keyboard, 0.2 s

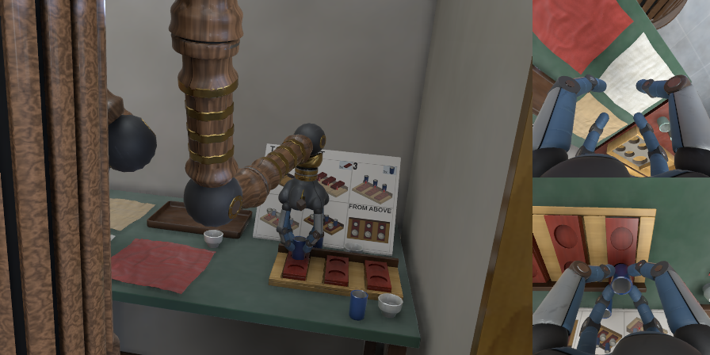R 125 542 1245, 0 100 0, -60 0 80, 41, tips 0 -29 180, 29 0 180, 0 31 179, -29 0 179. L -470 418 1273, 1 100 0, -16 0 -99, 79, tips 0 50 179, 49 0 179, 0 -49 179, -49 0 179. Base. Camera 617, 2 28 96, 100 -6 0

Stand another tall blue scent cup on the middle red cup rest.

R> z20 thumb 0 -7 -1 index 7 0 -1 middle 0 8 0 ring -8 0 0
